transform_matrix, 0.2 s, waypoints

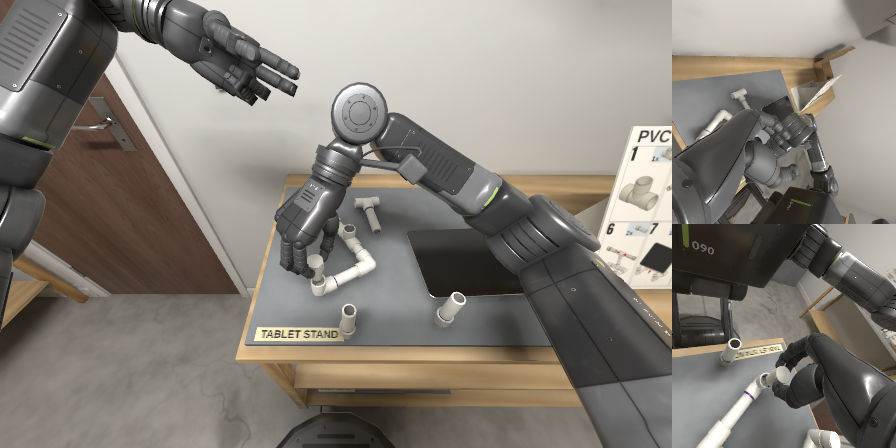R 384 36 108, -3 -1 -100, -71 71 2, 19, tips 15 29 124, 24 64 125, 6 63 125, -10 43 56, -22 42 51. L 485 77 355, -72 -68 -13, -63 55 55, 40, tips 15 -19 124, 24 -74 125, 6 -74 126, -10 -40 66, -21 -39 60. Base. Head 0 35. Camera 169 1 410, 71 0 -71, 0 -100 0
right matrix: -0.708 -0.706 -0.029 0.384 -0.706 0.708 -0.007 0.036 0.025 0.015 -1.000 0.108; gripper: 0.019; thumb: 0.015 0.029 0.124; index: 0.024 0.064 0.125; middle: 0.006 0.063 0.125; ring: -0.010 0.043 0.056; little: -0.022 0.042 0.051
left matrix: 0.303 -0.626 -0.719 0.485 -0.482 0.550 -0.682 0.077 0.822 0.553 -0.135 0.355; gripper: 0.040; thumb: 0.015 -0.019 0.124; index: 0.024 -0.074 0.125; middle: 0.006 -0.074 0.126; ring: -0.010 -0.040 0.066; little: -0.021 -0.039 0.060
base: 0.000 0.000 0.000
head: 0.000 0.610

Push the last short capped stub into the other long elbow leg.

right matrix: -0.707 -0.706 -0.028 0.384 -0.706 0.708 -0.007 0.036 0.024 0.015 -1.000 0.108; gripper: 0.004; thumb: 0.018 0.048 0.118; index: 0.022 0.052 0.121; middle: 0.006 0.054 0.121; little: -0.021 0.041 0.051
left matrix: 0.303 -0.626 -0.719 0.485 -0.483 0.550 -0.682 0.077 0.822 0.554 -0.135 0.355; thumb: 0.014 -0.019 0.124; index: 0.024 -0.075 0.126; middle: 0.007 -0.074 0.126; ring: -0.010 -0.040 0.065
head: -0.002 0.611
